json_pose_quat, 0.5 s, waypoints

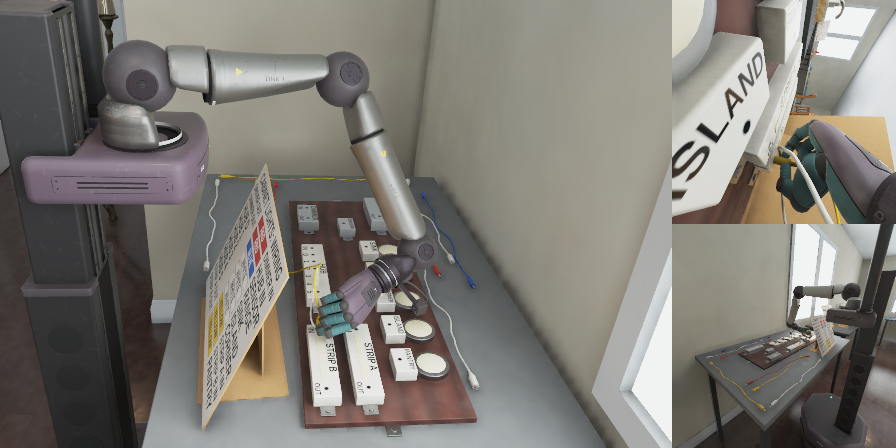R 357 -109 848, -83 21 -51, -26 -96 4, 0, tips 14 37 105, 19 57 110, 7 45 62, -10 43 56, -22 41 51. Base. Camera 259 -981 1510, 12 88 -46, 99 -11 6
{"arm": {"position": [0.357, -0.109, 0.848], "rotation": [0.049, -0.860, 0.125, 0.492], "gripper": 0.000, "thumb": [0.014, 0.037, 0.105], "index": [0.019, 0.057, 0.110], "middle": [0.007, 0.045, 0.062], "ring": [-0.010, 0.043, 0.056], "little": [-0.022, 0.041, 0.051]}, "base": [0.000, 0.000, 0.000]}

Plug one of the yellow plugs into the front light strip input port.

{"arm": {"position": [0.372, -0.113, 0.857], "rotation": [0.051, -0.860, 0.129, 0.492], "gripper": 0.014, "thumb": [0.018, 0.026, 0.107], "index": [0.017, 0.068, 0.108], "middle": [0.007, 0.044, 0.074], "ring": [-0.010, 0.041, 0.062], "little": [-0.021, 0.040, 0.057]}}
